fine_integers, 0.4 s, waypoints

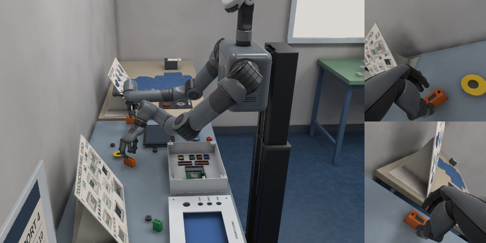R 562 -532 66, 1 0 -100, -7 -100 0, 38, tips 17 19 123, 26 74 124, 6 74 125, -13 40 66. L 541 -51 67, 0 1 -100, -69 -72 0, 38, tips 17 -20 124, 26 -74 125, 6 -74 125, -13 -40 67. Base. Camera 400 1526 928, -6 -91 -41, -100 6 1
56197,-53170,6646,-31362,1081,-108,3822,1668,1947,12328,2601,7399,12431,560,7439,12451,-1313,4046,6634,54118,-5138,6698,-29067,11717,128,3799,1662,-1952,12354,2597,-7382,12487,560,-7419,12486,-1311,-4030,6657,0,0,0

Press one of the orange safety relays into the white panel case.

56227,-53179,4108,-31366,1058,-112,2181,1670,2969,12328,2499,6483,12431,560,6413,12452,-1335,4053,6556,54204,-5220,4214,-29071,11724,107,2292,1663,-2602,12354,2547,-6782,12487,560,-6819,12486,-1313,-4030,6667,5,-1,0
